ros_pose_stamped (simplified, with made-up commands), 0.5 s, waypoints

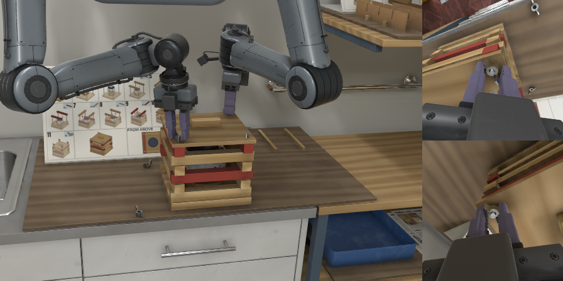R 290 -216 215, 9 1 -100, -97 25 -9, 19. L 103 -57 215, 3 -9 -100, 44 89 -7, 24. Base. Camera -1067 40 680, 91 -14 -38, -14 -99 4
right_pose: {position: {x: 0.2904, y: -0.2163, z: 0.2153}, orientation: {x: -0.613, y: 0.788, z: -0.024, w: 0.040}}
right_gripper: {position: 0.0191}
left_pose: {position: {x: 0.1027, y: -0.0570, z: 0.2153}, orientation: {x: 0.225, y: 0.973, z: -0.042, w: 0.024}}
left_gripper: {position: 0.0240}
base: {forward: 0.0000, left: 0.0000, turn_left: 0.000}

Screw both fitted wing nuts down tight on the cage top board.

right_pose: {position: {x: 0.2918, y: -0.2162, z: 0.2150}, orientation: {x: -0.604, y: 0.795, z: -0.027, w: 0.045}}
right_gripper: {position: 0.0301}
left_pose: {position: {x: 0.1000, y: -0.0570, z: 0.2137}, orientation: {x: 0.238, y: 0.970, z: -0.046, w: 0.024}}
left_gripper: {position: 0.0391}
base: {forward: -0.0006, left: 0.0000, turn_left: 0.000}
